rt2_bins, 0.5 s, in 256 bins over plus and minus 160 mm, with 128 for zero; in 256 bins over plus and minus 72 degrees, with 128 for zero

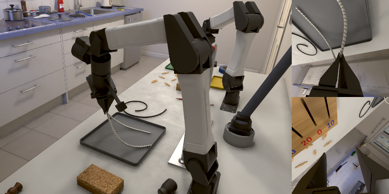R 314 -370 118, 63 55 -55, -16 78 60, 75. L 415 214 107, 22 -31 -93, 65 75 -10, 4. Camera 25 803 506, 35 -83 -44, -91 -41 5

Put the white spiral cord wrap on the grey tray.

0 128 128 128 128 128 128 0 133 154 80 133 123 131 255
